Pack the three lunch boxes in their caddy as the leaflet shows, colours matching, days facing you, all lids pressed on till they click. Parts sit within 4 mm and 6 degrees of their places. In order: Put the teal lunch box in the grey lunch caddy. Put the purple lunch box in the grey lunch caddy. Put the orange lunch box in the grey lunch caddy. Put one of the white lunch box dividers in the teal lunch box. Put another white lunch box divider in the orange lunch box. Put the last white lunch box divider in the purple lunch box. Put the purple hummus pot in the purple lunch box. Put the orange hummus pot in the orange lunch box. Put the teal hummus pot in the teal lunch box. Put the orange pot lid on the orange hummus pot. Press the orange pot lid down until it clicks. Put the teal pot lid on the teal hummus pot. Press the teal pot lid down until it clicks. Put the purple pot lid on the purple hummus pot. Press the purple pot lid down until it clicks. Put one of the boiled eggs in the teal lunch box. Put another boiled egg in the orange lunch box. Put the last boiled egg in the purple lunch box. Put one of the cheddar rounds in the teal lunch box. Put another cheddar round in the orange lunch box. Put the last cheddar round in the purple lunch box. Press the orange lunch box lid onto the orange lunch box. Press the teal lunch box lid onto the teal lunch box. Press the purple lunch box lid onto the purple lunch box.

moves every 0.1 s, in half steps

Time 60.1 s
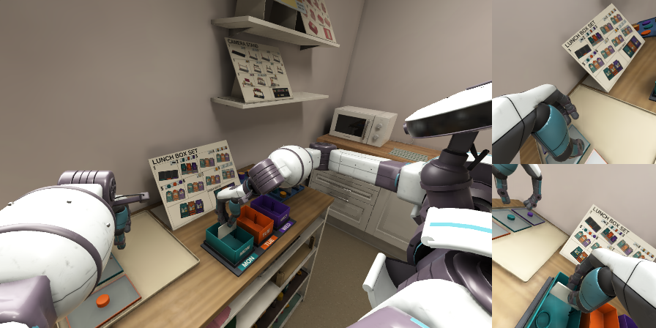C524 R493626409498600502423497563000t521549652i534568654m509567654e589585478 L417617374500600500542500409043t522474653i534410655m509410654e469557245

R500512500
R500510500
hold
R500502500
hold
hold
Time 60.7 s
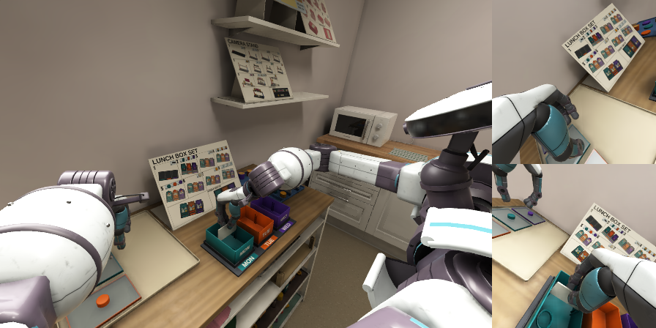C524 R493628409497600502423497563000t521549652i534568654m509567654e590586478 L417617374500600500542500409043t522474653i534410655m509410654e469556245

R500512500
R500524500
R500532500e502512498
R500532500e502510498
R500528500
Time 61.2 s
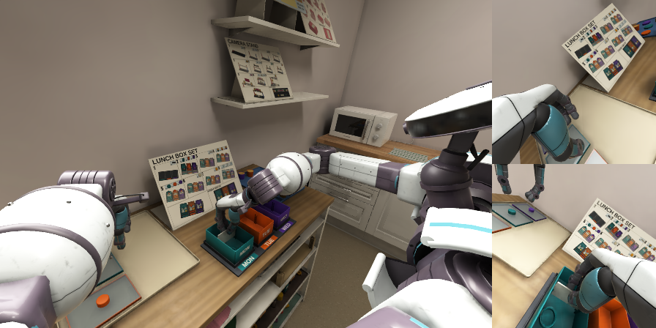C524 R493635409497600502423497563000t521549652i534568654m509567654e590589478 L417617374500600500542500409043t522474653i534410655m509410654e469556245

R500522500
R500516500
R500510500t501511496i498494498m500494498
R500506500t500504499i499498499m500498499
Rt500499500i500501500m500501500
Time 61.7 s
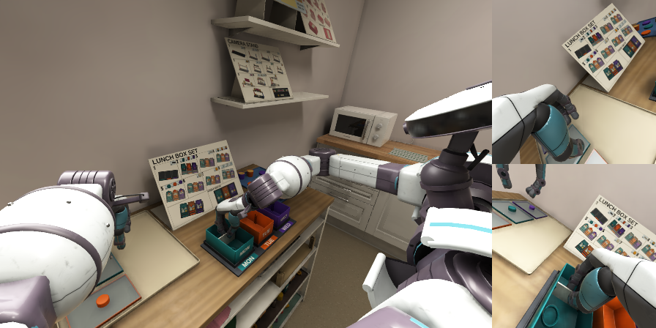C524 R493638409497600502423497563000t521548653i533568654m509568654e591591478 L417617374500600500542500409043t522474653i534410655m509410654e469556245

hold
Ri500501500m500501500
Rt500500499i500501500m500501500
Rt500498500i500502500m500503500
Rt500498500
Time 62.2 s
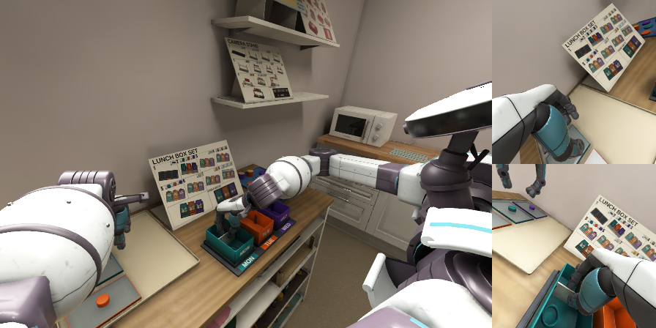C524 R493638409497600502423497563004t521546652i534571654m509571654e591591478 L417617374500600500542500409043t522474653i534410655m509410654e469556245

R500494500
R500474500t500498500i500501500m500501500
R502454502t500497500i500502500m500502500e496472504
R505450507500498500500t500495500i500505500m500505500e505468509
R512458517500494500500e522474516
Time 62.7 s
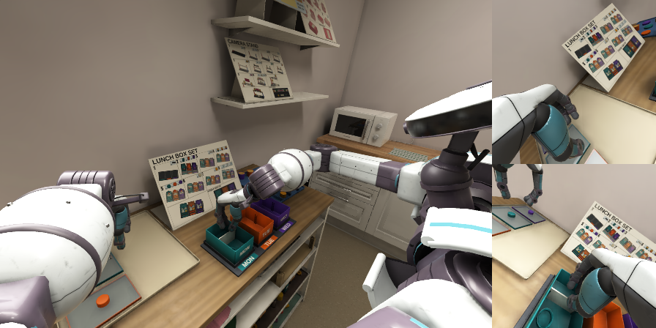C524 R493630409497600502422496563011t521542653i534573654m509574654e591587479 L417617374500600500542500409043t522474653i534410655m509410654e469556245

R528472537500486500500e555480530
R544484561500478498500e592486544
R561486585498470498500e633482554
R574488600498464500500e663482553
R579486607498462500500t500499500e675482542
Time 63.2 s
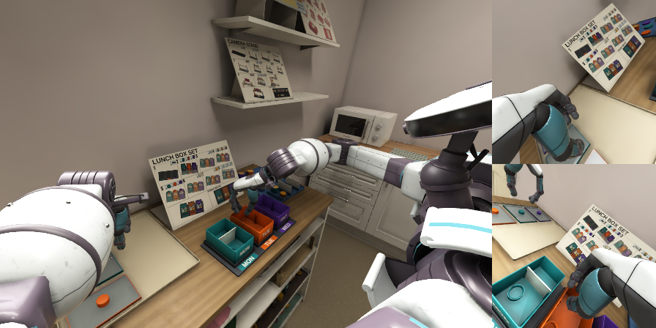C524 R506625426498600502410497544016t521540653i534576654m509577654e618582490 L417618374500600500542500409043t522474653i534410655m509410654e469556245

R579484609498460500500e672480526
R577486607498460500500e666480513
R577490609498460500500e657480502
R577492609498462500500e644482493
R579494611498462500500e626484485
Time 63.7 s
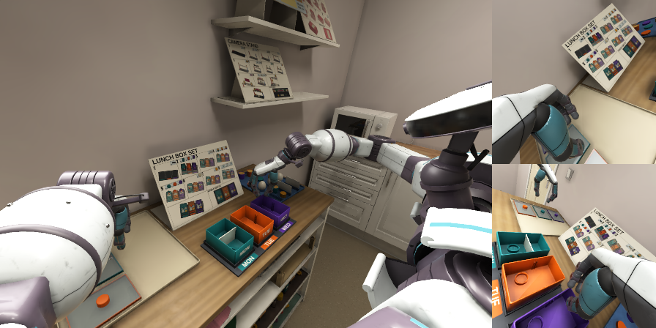C524 R526622455498600501400498509017t521539653i534576654m509577654e660577494 L417617374500600500542500409043t522474653i534410655m509410654e469557244

R579498609498462498500e609490481
R577500609498462498500e588492481
R575502610500462498500e572492481
R577508611500462498500e560500482
R575508608498462498500e542500486
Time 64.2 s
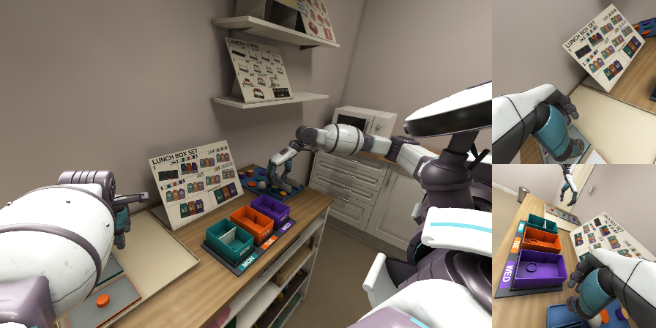C524 R549622486500600500404500470017t521539653i534576654m509577654e683575489 L417617374500600500542500409043t522474653i534410655m509410654e469556245

R577514609498460498500e527504491
R575514608500460498500e513504495
R575516608500462498500e504502498
R572516604500464496500
R568514596500466496500
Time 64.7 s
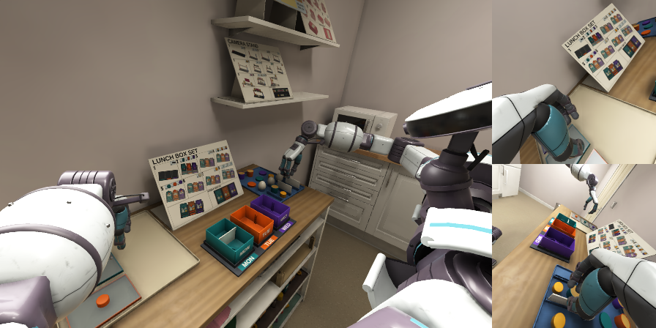C524 R568626514500600499421499439017t521539653i534576654m509577654e688576488 L417617374500600500542500409043t522474653i534410655m509410654e469557245

R556512578500472496500
R544514563500478496500
R528522541500484496500
R516528522
R505520509500496498500
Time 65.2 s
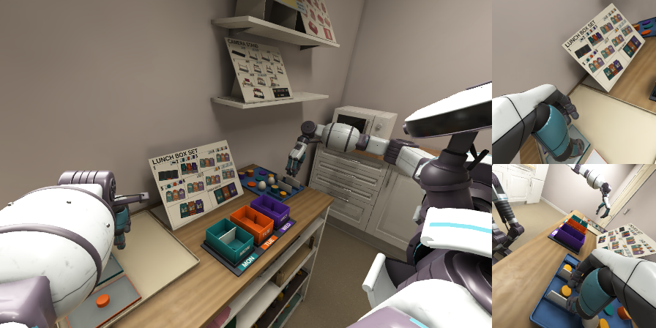C524 R577630526501600499430500428017t521539653i534576654m509577654e684578489 L417617374500600500542500409043t522474653i534410655m509410654e469557245

hold
R500500500
hold
R500504500
R500522500
R500538500e500502500
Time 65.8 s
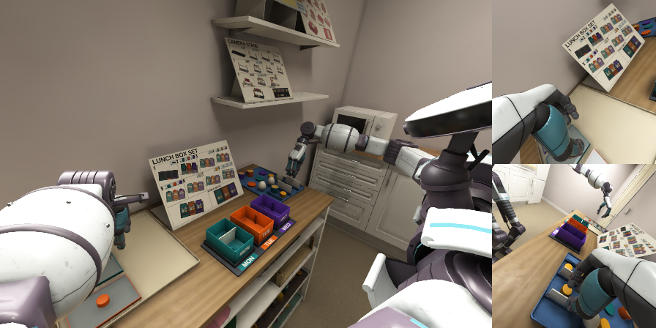C524 R577631526501600499431500428017t521539653i534576654m509577654e683579489 L417617374500600500542500409043t522474653i534410655m509410654e469557245

R500544500
R500536502
R500522500
R500506500502500498500
hold
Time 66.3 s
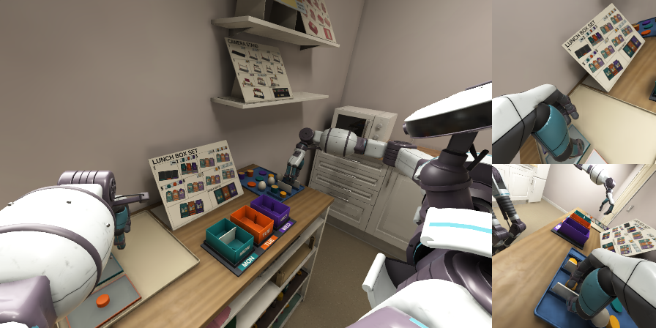C524 R577640527502600500431501428017t521539653i534576654m509577654e683580489 L417617374500600500542500409043t522474653i534410655m509410654e469557245

R500500498500500500500m500499500
R500500500t500503500i500496500m500496500
Rm500496500
Ri500496500m500495500
Rt500503500i500496500m500495500
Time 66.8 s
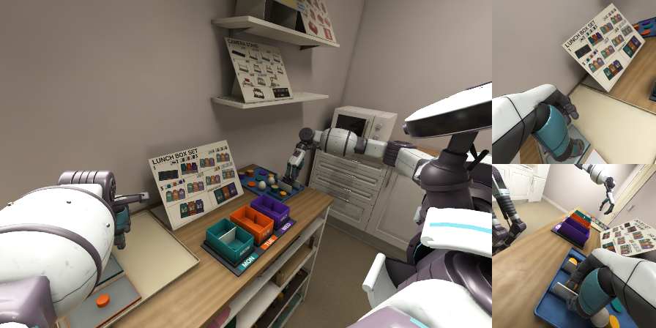C524 R577640527502600500431501428010t521542653i534572654m509572654e683580489 L417617374500600500542500409043t522474653i534410655m509410654e469557245

Ri500496500m500495500
Rt500503501i500496500m500495500
Rt500503501i500495500m500495500
Rt500504500i500496500m500497500
Ri499499500m500499499
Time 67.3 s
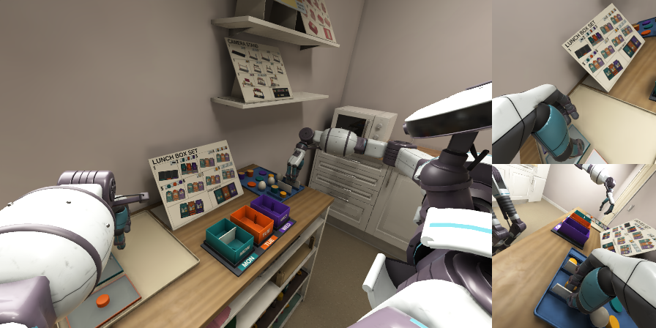C524 R577640527502600500431501428001t521545654i534567655m509566655e683580489 L417617374500600500542500409043t522474653i534410655m509410654e469557245

Rt501509497i499497499m500496498
Rt502516494i498494497m499493496
Rt502517494i498493497m499492496
Ri498492497m499491496
Rt502516495
hold
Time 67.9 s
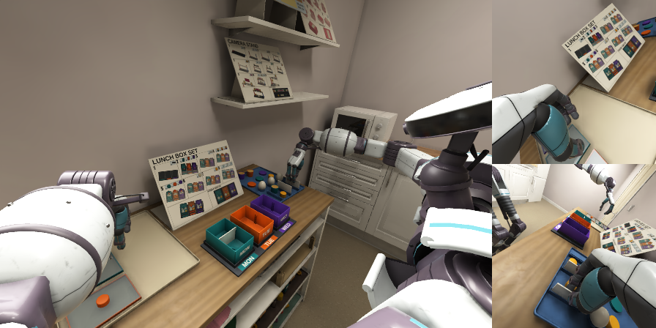C524 R577640527502600500431501428000t521547653i533566654m509565654e683580489 L417617374500600500542500409043t522474653i534410655m509410654e469557245

hold
R500474500
R500446498500502500500
R495434491500506500500
R486442480500510500500
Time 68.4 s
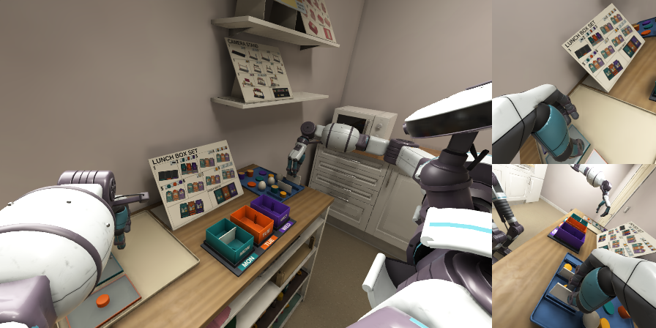C524 R576629525502600500429501430000t521547653i533566654m509565654e684578489 L417617374500600500542500409043t522474653i534410655m509410654e469557245

R472454463500518500500
R460466443500526500500e521484494
R446472422500536500500e527484491
R433470407500544502500e523486492
R428472398500548502500e515488495
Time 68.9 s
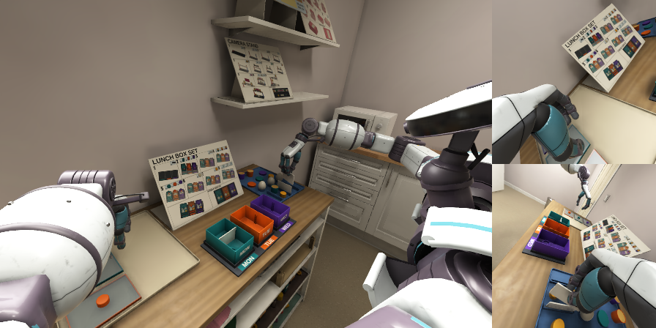C524 R564621509502600500413502451000t521547653i533566654m509565654e688574488 L417617374500600500542500409043t522474653i534410655m509410654e469556245

R427474396500550502500e502490500
R427476396500550502500e487492505
R427480394500548502500e475492509
R427484394500548502500e456492515
R427488392500548502500e438496520
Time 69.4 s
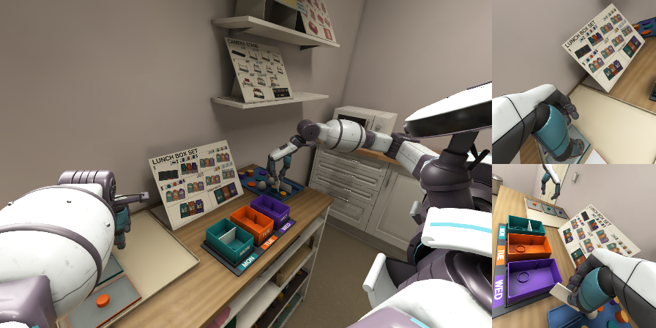C524 R544615479503600500400503499000t521547653i533566654m509565654e682571490 L417618374500600500542500409043t522474653i534410655m509410654e469556245

R427492392500548502500e419500522
R425494392500548502500e397500521
R425502392500548502500e375502519
R427504392502546500500e360502515
R430508396502544500500e347504506
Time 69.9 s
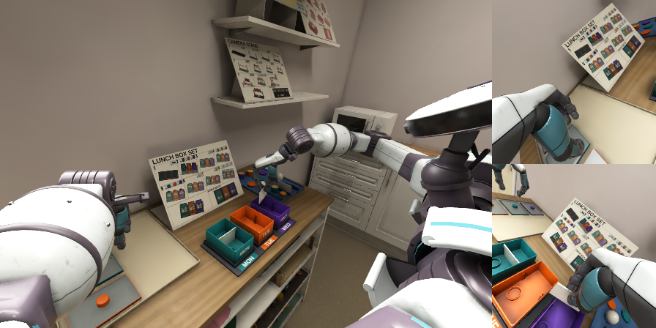C524 R525615450501600499409502542000t521547653i533566654m509565654e653572495 L417617374500600500542500409043t522474653i534410655m509410654e469556245

R436506405500542500500e348502496
R446506420500536498500e368502492
R460506439502526498500e393500487
R474516461502516498500
R486524478500510500500
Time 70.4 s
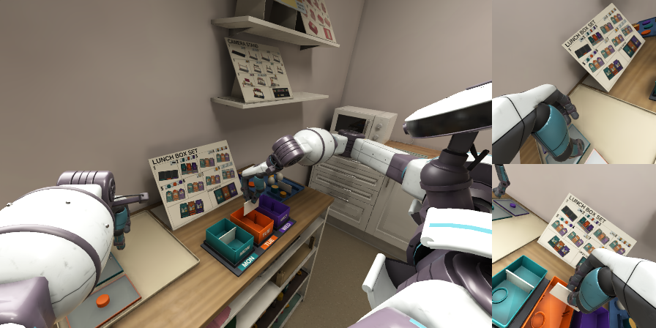C524 R514617434501600499422502563000t521547653i533566654m509565654e623573492 L417618374500600500542500409043t522474653i534410655m509410654e469556245

R495518491500504500500
hold
hold
hold
R500502500502500500500
R498506496508498499500t501516494i499493497m499491495
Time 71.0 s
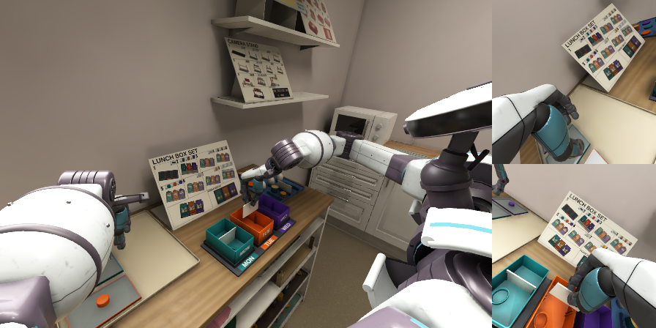C524 R513619433501600499424501564000t521547653i533566654m509565654e621574492 L417617374500600500542500409043t522474653i534410655m509410654e469556245

R499508494512496497500
R497508492516496498500
R497510492514498497500
R495510491511498495500
R495510493509500493500
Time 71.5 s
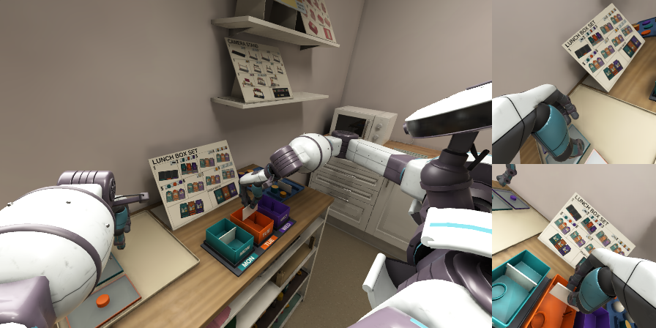C524 R513622432504599511422496562000t521547653i534566654m510565654e614573490 L417617374500600500542500409043t522474653i534410655m509410654e469556245

R495508493
R496508496
R500506500496500502500
R504506502493500505500
R507506507491500509500e535508510
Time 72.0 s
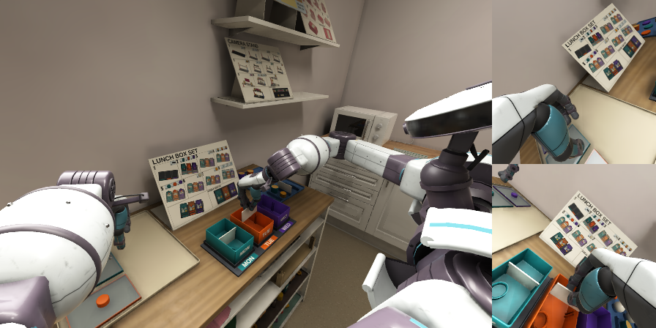C524 R512623431504599511422496563000t521547653i534566654m510565654e613575490 L417617374500600500542500409043t522474653i534410655m509410654e469556245

R507508509489500509500
R507508507491500507500
R505510507493500507500
R502510504493500505500
R502512502
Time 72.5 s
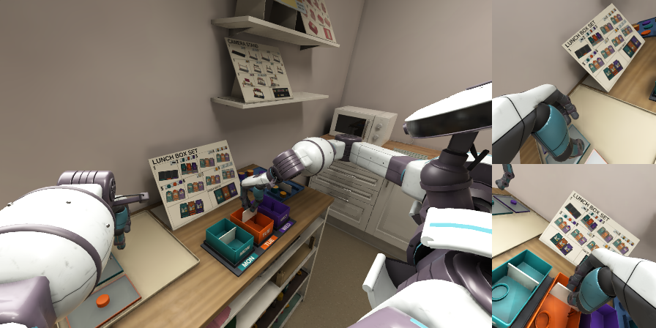C524 R513626432498600503422496563000t521547653i534566654m510565654e621578492 L417617374500600500542500409043t522474653i534410655m509410654e469557245

R500512500
R500512500
hold
hold
hold
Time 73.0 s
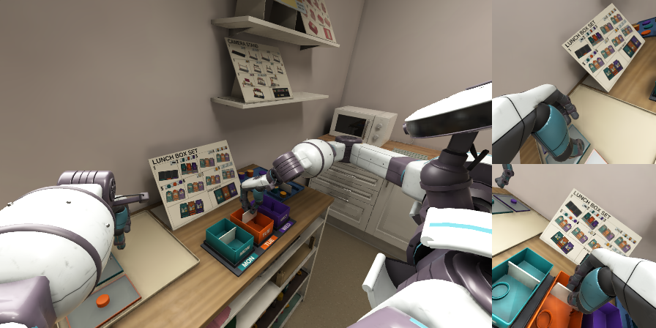C524 R514628432498600503422496563000t521547653i534566654m510565654e622579492 L417617374500600500542500409043t522474653i534410655m509410654e469557245

R500510500
R500524500
R500532500
R500532500e502512498
R500530500
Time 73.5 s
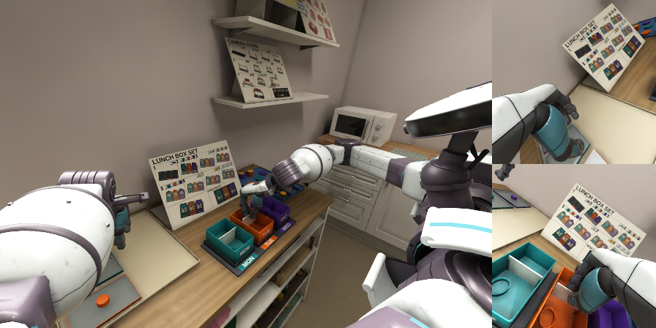C524 R513634433498600503422497563000t521547653i534566654m510565654e622582491 L417617374500600500542500409043t522474653i534410655m509410654e469556245

R500524500
R500516498
R500510500t501512496i499495498m498493496
Rt500504499i500498500m499497499
Rt500499500i500501500m501500500
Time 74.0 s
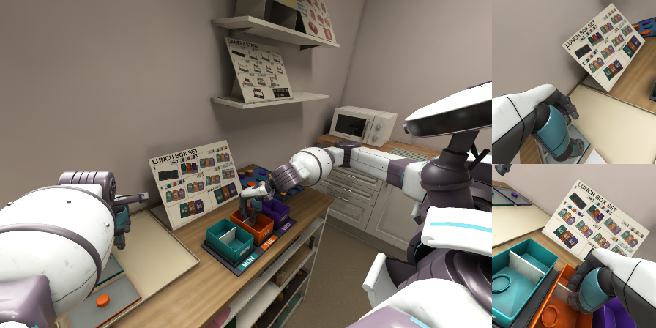C524 R513638433498600503422496563000t521547653i534566655m509565654e623584491 L417617374500600500542500409043t522474653i534410655m509410654e469556245

Rm501501500
hold
Rt500500499i500501500m500501500
Rt500497500i500503500m500503500
Rt500496500i500504500m500504500
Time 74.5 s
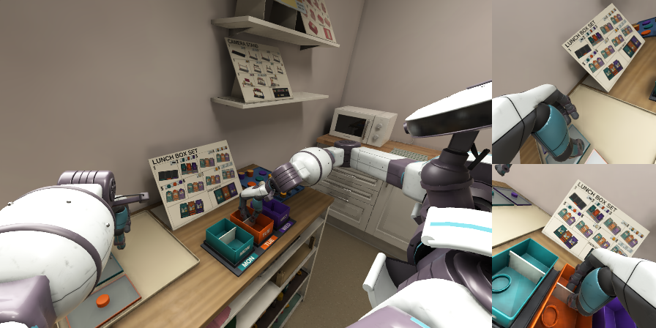C524 R513638432498600503422496563005t521544653i534569654m510569655e623584491 L417617374500600500542500409043t522474653i534410655m509410654e469556245

Rt500497500
Rt500499500i500502500m499503500
R500496500t500501500
R500476500i500501500
R502454500t500499500i500503500m500503500
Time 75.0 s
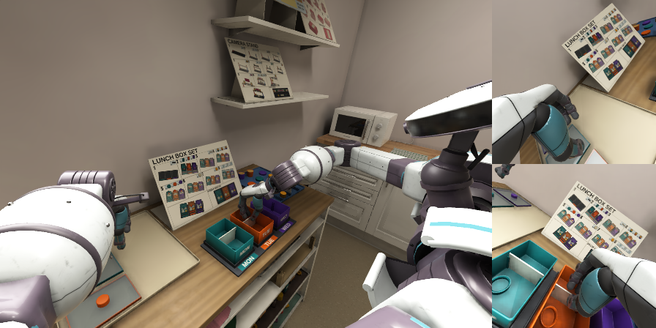C524 R514636432498600503422497563009t521543653i534572654m509572655e623584491 L417617374500600500542500409043t522474653i534410655m509410654e469556245

R505448507500504500500t500497500i500505500m500504500e502468504
R510458517500510500500m500504500e506470505
R522472539500522500500e519482506
R536482558500534500500e531488507
R550482580500548498500e539490508
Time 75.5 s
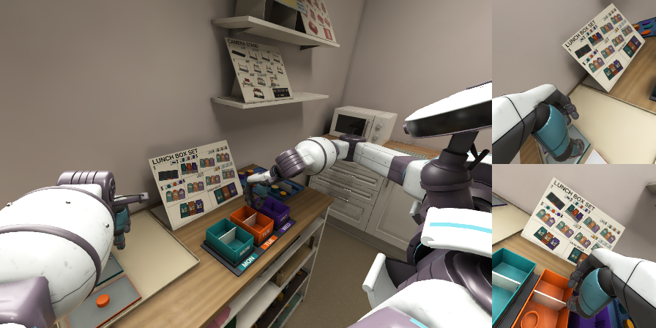C524 R520626442497600503436496577017t521540653i534577654m509577655e627578493 L417617374500600500542500409043t522474653i534410655m509410654e469556245

R560482595498556498500e548492507
R564484601498560498500e548492505
R564486601500562498500e544488505
R564490601500562496500e544452507
R562496601500560496500e540418504
